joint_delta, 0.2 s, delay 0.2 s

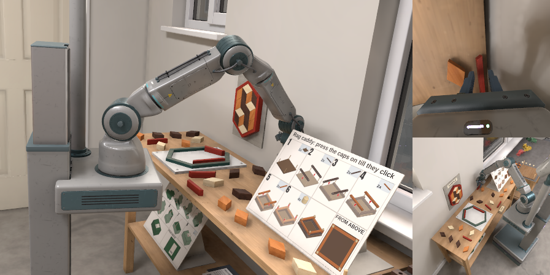R joints 13 50 22 90 -26 29 -82, 686 33 48, 25 7 -97, 94 22 26, 32. Torso joints 482. Base. Camera -51 -1260 585, 28 92 -27, 96 -26 9

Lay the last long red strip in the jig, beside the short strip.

R496508494502494488502500 B500500500
